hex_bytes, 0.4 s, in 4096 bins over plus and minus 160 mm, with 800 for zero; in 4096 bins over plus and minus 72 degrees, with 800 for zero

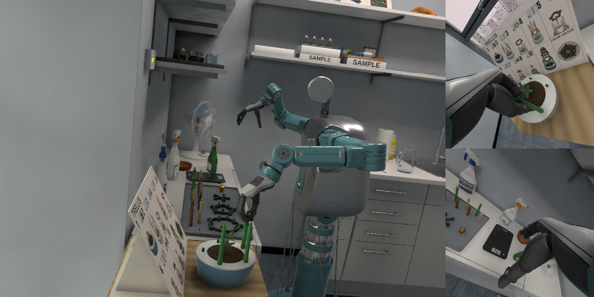R 180 260 1996, 0 100 0, -100 0 9, 96, tips 15 -12 123, 21 106 124, 4 106 125. L 129 431 1079, 2 100 -1, 81 -1 58, 8, tips 14 -33 125, 21 -58 125, 5 -54 123. Base. Camera 607, 2 20 98, 99 -12 0

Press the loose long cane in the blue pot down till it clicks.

8008008008008008000008008008008008008008008008007FD7F87A98238137FFD2780E8127F08007D27FF8007B880B800800800
